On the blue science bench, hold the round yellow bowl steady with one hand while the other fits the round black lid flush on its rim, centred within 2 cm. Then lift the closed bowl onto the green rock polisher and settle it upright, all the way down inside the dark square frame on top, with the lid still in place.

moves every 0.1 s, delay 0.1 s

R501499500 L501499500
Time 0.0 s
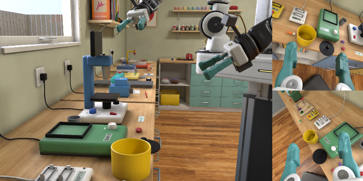C512 R493494472462550422412507548072e575421505 L541522407417554515511488599072e621426414

hold
R502501499499499499500
R503503498498499498500
R503506496497498497500
R504509494496497495500
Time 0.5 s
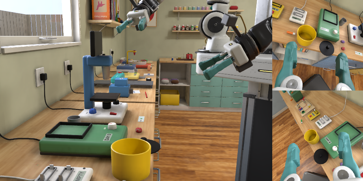C512 R493495472464550421412510547072e574421505 L541521407417554515511488599072e621426414

R506512492496496493500
R507516491496495492500
R509520491496495491500
R510524491497495490500e472505493
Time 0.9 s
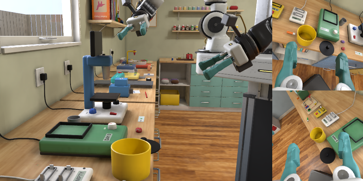C512 R495500468473548417411520541072e568421506 L541521407417554515511488599072e621426414

R512526491499494489500e472506484
R514530491502493489500e471508475
R514532492505493490500e474510469
R513528495507493493500e481511465
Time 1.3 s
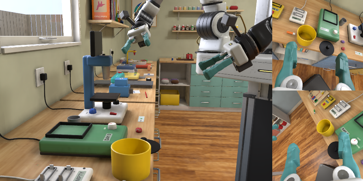C512 R499511465487551415412533534072e557423501 L541521407417554515511488599072e621426414

R513525497509493495500e488512460
R511519499510492498500e495513457
R509514499511491501500e503514455
R506507498512491504500e511515454
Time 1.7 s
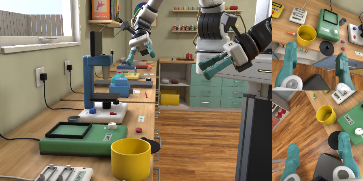C512 R503520464497560420411536529072e551428487 L541521407417554515511488599072e622426414

R504500496512491506500e519515454
R503493494512490508500e525516457
R503489491511490509500e529518461
R503486489510490510500e532519465
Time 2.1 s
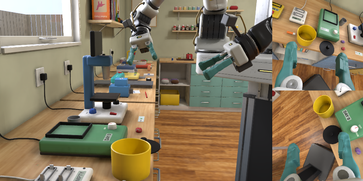C512 R505521463502572430406525523072e558434469 L541521407417554515511488599072e621426414

R504484487508490510500e532520470
R504483486507491510500e531519475
R505484487505492509500e528517481
R505486488504494508500e523514487
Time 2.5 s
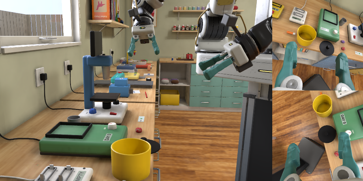C512 R506514457499581441401507511072e571441457 L541521407417554516511488599072e621426414

R504489491502495505500e517510491
R503493495501497503500e510506495
hold
R501499500
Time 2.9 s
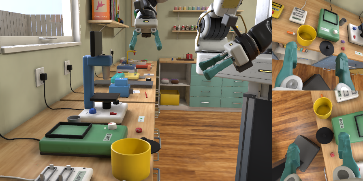C512 R507510454497583444400500505072e578446453 L541521407417554516511488599072e621426414

hold
hold
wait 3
R501499502
hold
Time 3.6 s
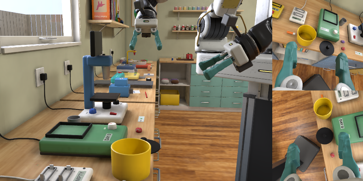C512 R507510454497583444400500505072e578446453 L541521407417554516511488599072e621426414

hold
hold
L495497501499500500500
L487493500497499499500
L474486499495498498500
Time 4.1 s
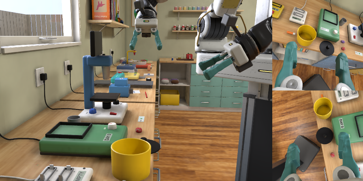C512 R507510454497583444400500505072e578446453 L541521407417554515511489599072e621426414

L465482499494498497500
L463480499494498496500
L467482499494498497500
L477486499495498498500
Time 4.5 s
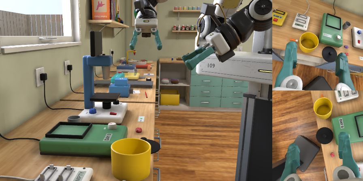C512 R507510454497583444400500505072e578446453 L528516407419558510508495600072e619426417

L485490500497499499500
R502499501
hold
L501499500
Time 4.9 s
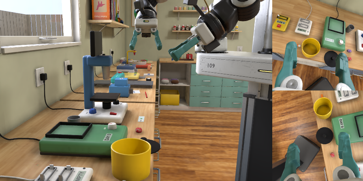C512 R507510454497583444400500505072e579446453 L521512406421560506507500600072e618426417

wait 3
L501499501
hold
hold
R501500501 L501500501
R501504501e500505499 L501503501e500504500
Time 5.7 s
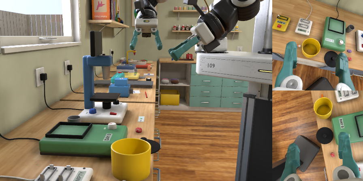C512 R507510454497583444400500505072e579446453 L521512406420560506507500600072e618426417

R500509501e500510500 L501508501e501509501
R500514501e500516500 L501514501e501515501
R501518500e500520500 L501518501e500519500
R501522501e500522499 L501523501e499522499
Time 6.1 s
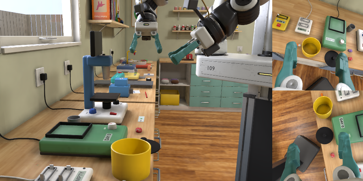C512 R507512454497583444400500505072e578449453 L521514406420560506507500600072e618429417

R501527501e499523499 L501527501e497525497
R501528501e498524500 L501528501e497525497
R501525500e499524500 L501525501e498524498
R500522501e500523500 L501523501e500523499
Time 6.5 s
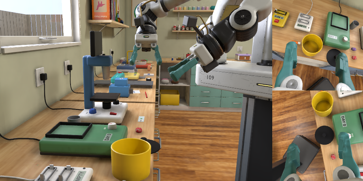C512 R507523454498583444400500505072e578458453 L521525406420560506507500600072e617438416

R500521501e500523500 L501522501e500523500
R501522501e500524500 L501522501e500524500
R501523501e500524500 L500523500e500524500
R501524501e500524500 L500524500e499524499
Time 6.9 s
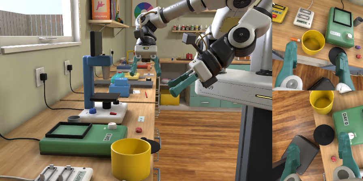C512 R507532454497583444400500505072e578467453 L521534406420560506507500600072e617447416

R500523501e500523500 L501522501e500523499
R501521500e501523500 L501520501e501522500
R501521500e500523500 L501521501e500522500
R501521501e500523500 L501522501e500523500
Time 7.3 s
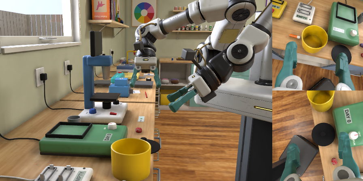C512 R507542454497583444400500505072e578476453 L521543406420560506507500600072e617457416

R500522501e500523500 L501523500e500523499
R500523501e500524500 L501523500e500524499
R501523500e500524500 L500523501e500524499
R501523501e500524500 L500522501e500523500
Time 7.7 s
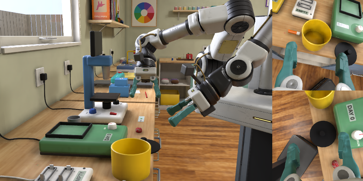C512 R507551454497583444400500505072e578485453 L521553406420560506507500600072e617466416

R501522501e501523500 L501521501e500523500
R501522501e500523500 L501522500e500523500
R501521500e500523500 L501522500e500523500
R501522500e500523500 L500522501e500523500
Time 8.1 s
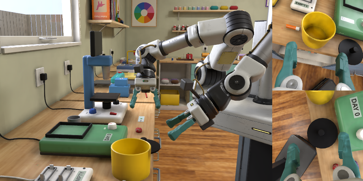C512 R507560454497583444400500505072e578495453 L521562406420560506507500600072e617475416

R500522501e500524500 L501522501e500523500
R500522501e500524500 L501522501e501523500
R500519501e501523500 L501519500e502522501
R501515500e502521501 L500515500e503520502
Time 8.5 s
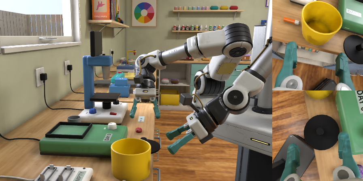C512 R507569454497583444400500505072e578504453 L521571406420560506507500600072e617484416

R501509500e502514501 L500509501e502513502
L501504501499500500500e501506500
hold
hold
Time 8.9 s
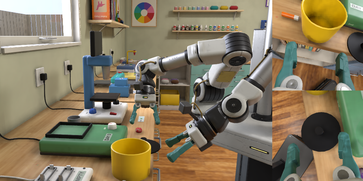C512 R507573454497583444400500505072e579510453 L521575406420560505507500600072e618490417

hold
R501503499500500500474 L496502501
R500507497 L490505501
R500513493 L483511501
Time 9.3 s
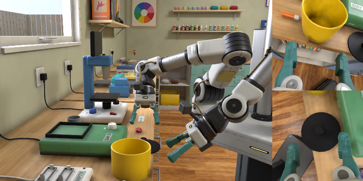C512 R507574454497583444400500505072e579510453 L521576406420560505507500600072e617490417

R499518490500500501500 L479515502
R500520489 L479515502
R500519490 L480511502
R500515491 L484507502
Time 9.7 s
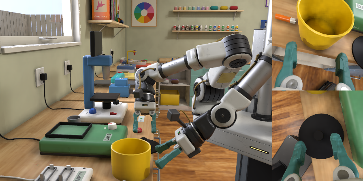C512 R507580450497583444400500505046e578511452 L513581407421561506507500600072e610494412

R500512492 L487504502
R500509494 L491501501
R501506496 L493500501
hold
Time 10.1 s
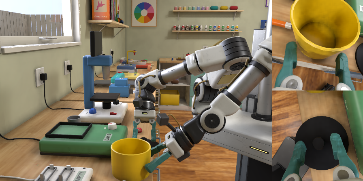C512 R507586447497583444400500505046e577513450 L507583407421560505507500600072e604497411

R501500500
L500499500
hold
hold
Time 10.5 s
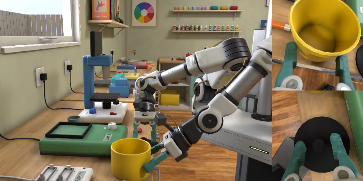C512 R507587446497583444400500505046e577513450 L506583407421560505507500600072e604497411

R500500501500500500460
R500500501500500500460
R501499500500500500460
R501499500500500500460
R501499500500500500475
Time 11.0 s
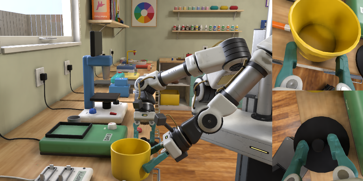C512 R507587446497583444400500505025e577513450 L506583407421560505507500600072e604497411

hold
hold
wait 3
R502493500
R504485498
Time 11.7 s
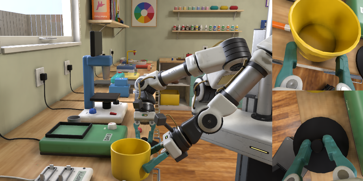C512 R507587446497583444400500505020e577513450 L506583407421560505507500600072e604497411

R503473490500499500500
R499463481
R495456473500498500500
R492456467500498500500
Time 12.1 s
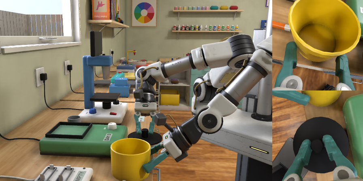C512 R507577442497583444400500504020e581511452 L506583407421560505507500600072e604497411

R489463460499498500500
R487473454499497500500e491505495
R485486451499497500500
R485495451499497501500 L501499500501500500500
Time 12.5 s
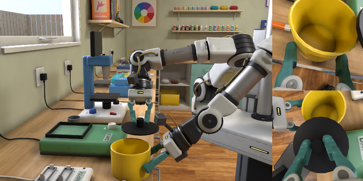C512 R502562425500583444400500500020e582511452 L506583407420560505507500600072e604497411

R486501456499498501500
R489503464
R493506478499499500500
R497507488
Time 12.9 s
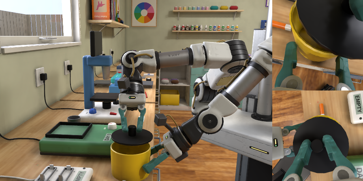C512 R497563409501583444400500498020e575515449 L506583407421560506507499600072e604498410

R499505496
R500502500
R500500501
hold
hold
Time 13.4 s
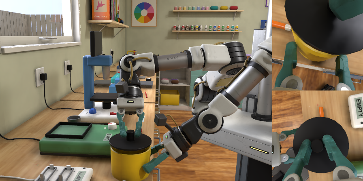C512 R496565407502583444400500497020e574516448 L506583407421560506507499600072e604498410

R500501501
R500503500 L500499501
R500505500
R500506500
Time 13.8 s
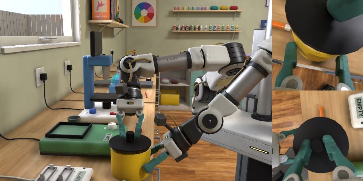C512 R496566407502583444400500497020e573517448 L506583407421560506507499600072e604498410

R500505501 L500500501
R501504501 L499500501
R501502501 L499499501
R501502500 L499499501
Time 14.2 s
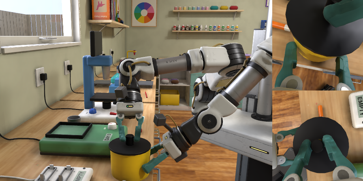C512 R496568407502583444400500497020e573517447 L506583407421560506507499600072e604498410

R500502500500500501500
hold
hold
R500499501500500500500
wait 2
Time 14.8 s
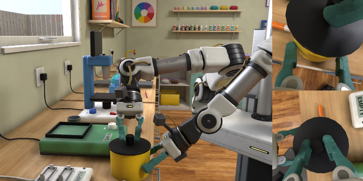C512 R496568407502583444400500497020e573517447 L506583407421560506507499600072e603498410

hold
hold
R501499500500500500513
hold
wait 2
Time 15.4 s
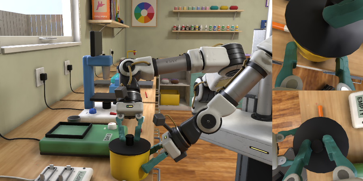C512 R496568406502583444400500497023e573517447 L505583407421560506507499600072e603498410

hold
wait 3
R501498502
R501495504
R500490508
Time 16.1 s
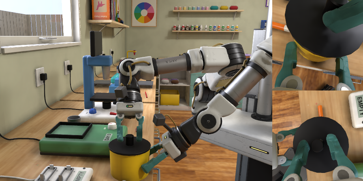C512 R496568407502583444400500497033e573517447 L505583407421560506507499600072e603498410

R495483513500498501500
R487482518500496503500
R473492519500492505500
R462504519500489506500
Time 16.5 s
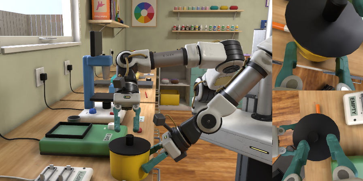C512 R493562412501583444400497494033e571515449 L505583407420560506507499600072e603498410

R455511518501488506500
R459514515500489506500
R470521509500491505500
R483528502500494504500
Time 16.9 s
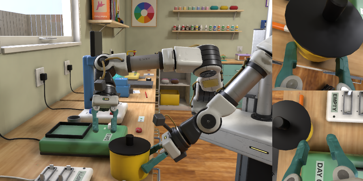C512 R476567418504583445403490478033e555519450 L505583407421560506507499600072e603498410

R494531496
R501529493
R505524492
R508519491
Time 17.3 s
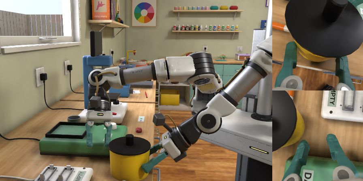C512 R474578416504584445404488475033e550524449 L505583407421560506507499600072e603498410

R508512492
R507506494
hold
hold
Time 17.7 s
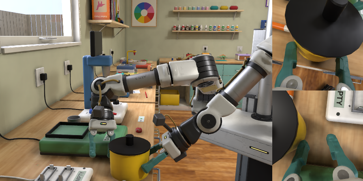C512 R476583414504584445404488475033e552526447 L505583407421560506507499600072e603498410

R501499500
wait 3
L500499501
R503499500 L498499501
R505499499 L496499502
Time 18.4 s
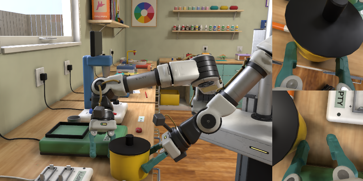C512 R476583413504584445404488475033e552526447 L505583407421560506507499600072e603498410

R507499499 L495499502
R508499498 L494499502
hold
R506499498 L495498502
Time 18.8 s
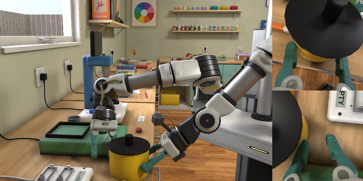C512 R477583414502584445404487476030e553526447 L505583407421561506507500600072e603498410

R505498498 L495497502
R505495498 L496494502
R505491498 L496490502
R506488498 L496486502
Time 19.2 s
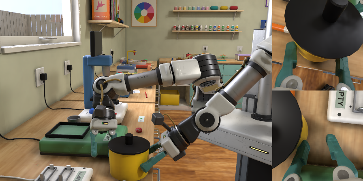C512 R477582414502584445404487476031e553525447 L505582407421561506507499600072e604498410

R506486498 L495485502
R506486498 L495485502
R505488498 L495487502
R506491497 L495489502
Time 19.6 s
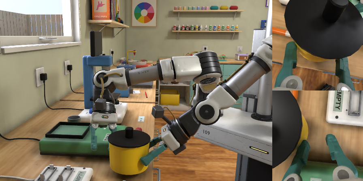C512 R477577414502584445404487476031e554523448 L505578407421561506507499600072e607497409

hold
hold
R506499498
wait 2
R506497497 L496495502
R506494498 L495492502
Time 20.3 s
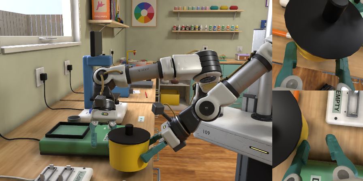C512 R477576414502584445404487476031e554523448 L505576407421561506507499600072e608497408

R506488498 L495487502
R506483498 L495481502
R503476500499500498500 L493475504500501501500
R500471504499501498500 L489470507
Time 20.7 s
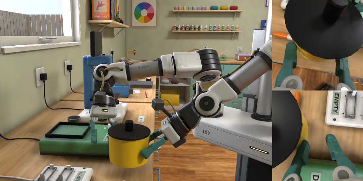C512 R477572414502584445404487476031e554521449 L505573407421561506507499600072e611496406

R491475512499502499500 L480474513500503501500
R483485520499504499500 L471482520500505501500
R477494525499505499500 L465492525500506501500
R475498527500505498500 L464496527500506501500
